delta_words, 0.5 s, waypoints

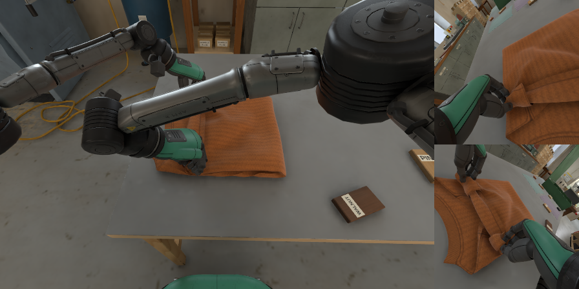R -72 396 253, 1 100 0, 87 -1 49, 0, tips 18 44 123, 21 62 125, 3 49 125, -13 52 122, -29 55 110. L -70 396 480, 0 100 0, -94 0 -33, 4, tips 14 -39 125, 21 -58 125, 4 -57 126, -13 -54 122, -29 -55 110. Base. Head 0 42. Camera 1236, 0 79 61, 100 0 0

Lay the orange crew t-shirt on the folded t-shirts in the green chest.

R left 6 up 1 near 2 open 55t497468502i500521500m500533501r500529499l501529499 L left 7 up 1 near 1 open 52t501528500i500477500m500475499r501471499l501471499 B500500500
